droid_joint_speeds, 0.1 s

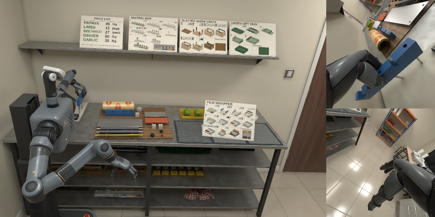R joints 2 65 1 138 48 -83 43, 490 -303 187, 0 -1 -100, 100 -1 0, 96, tips 17 -13 122, 29 106 123, 6 107 125, -18 107 121. L joints -46 62 81 47 90 -87 -87, -13 851 147, 0 23 -97, -100 1 0, 18, tips 17 -29 124, 25 -63 125, 6 -63 124, -14 -63 121. Torso joints 676. Base. Camera 604 -1411 1131, 6 90 -43, 100 -4 6

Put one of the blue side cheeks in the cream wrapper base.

[-0.02, 0.00, 0.02, 0.00, 0.00, 0.01, -0.01, 0.00, 0.000, 0.000, 0.000, 0.000, 0.000, 0.000, 0.000, 0.000, 0.000, 0.000, 0.000, 0.000, 0.05, -0.05, -0.04, 0.00, -0.02, 0.04, -0.04, 0.97, 0.000, 0.000, 0.000, 0.000, 0.000, 0.000, 0.000, 0.000, 0.000, 0.000, 0.000, 0.000, 0.000, 0.000, 0.000, 0.00]
